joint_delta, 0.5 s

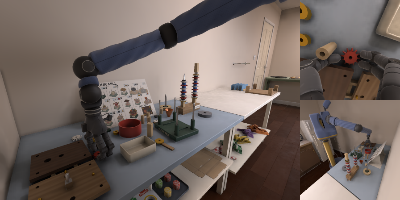R joints 65 59 -87 85 -71 -11 -14, 726 -533 9, -1 0 -100, -62 79 1, 49, tips 0 -37 159, 15 35 161, -15 35 161. Torso joints 797. Base. Camera 608 9 376, -19 -95 -25, -98 20 -1

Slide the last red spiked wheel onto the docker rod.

R497499500498505499498495t500504499i500496499m500496499 B500500500
